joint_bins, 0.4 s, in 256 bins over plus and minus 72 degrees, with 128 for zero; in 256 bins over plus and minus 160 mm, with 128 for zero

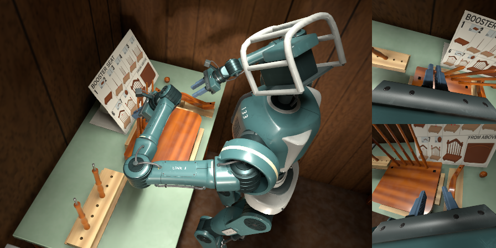R joints 8 80 -38 133 -143 32 34, 403 -238 181, 63 40 -67, 53 -85 0, 40. L joints 77 24 -82 109 -141 97 89, 518 68 270, 64 11 -76, 18 -98 0, 6. Torso joints 447. Base. Camera 35 763 1302, 22 -57 -79, -89 -44 7

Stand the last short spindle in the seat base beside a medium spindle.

128 128 128 128 128 128 128 92 126 128 127 127 126 126 129 1 128 128 128 128
